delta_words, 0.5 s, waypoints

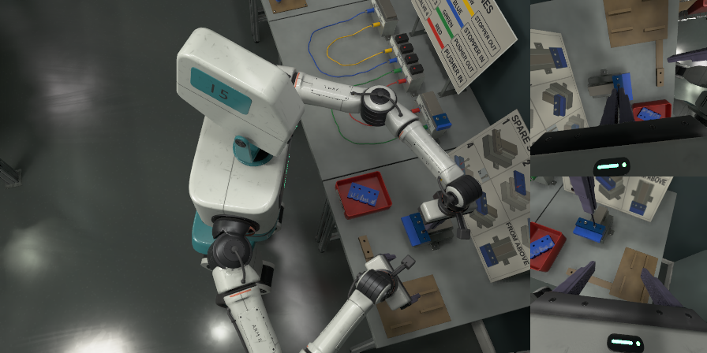R 343 1295 259, 49 84 25, 45 0 -89, 108. L 431 1273 402, 0 100 1, -97 0 -25, 4. Base. Camera 1432, -2 92 40, 100 3 0

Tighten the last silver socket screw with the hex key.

R right 0 L right 1 away 1 ccw 61 tipright 1 close 4 B500500500
